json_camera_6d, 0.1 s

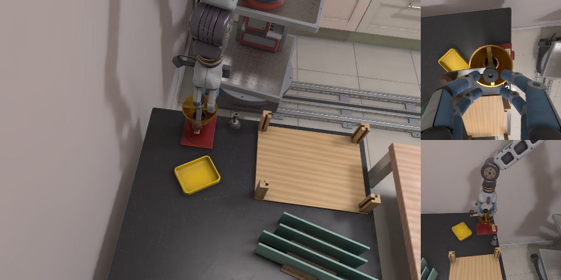R -10 -111 941, -5 53 85, 18 -83 53, 34, tips 18 -25 146, 18 25 146, -18 25 147, -18 -25 147. Base. Camera 929, 6 -52 -85
{"arm": {"position": [-0.010, -0.111, 0.941], "rotation": [-0.982, -0.183, 0.054, 0.184, -0.829, 0.528], "gripper": 0.034, "thumb": [0.018, -0.025, 0.146], "index": [0.018, 0.025, 0.146], "middle": [-0.018, 0.025, 0.147], "ring": [-0.018, -0.025, 0.147]}, "base": [0.000, 0.000, 0.000]}

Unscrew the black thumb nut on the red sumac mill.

{"arm": {"position": [-0.009, -0.111, 0.942], "rotation": [-0.985, -0.168, 0.045, 0.167, -0.835, 0.525], "gripper": 0.025, "thumb": [0.018, -0.019, 0.147], "index": [0.018, 0.018, 0.147], "middle": [-0.018, 0.020, 0.147], "ring": [-0.018, -0.020, 0.147]}, "base": [0.000, 0.000, 0.000]}
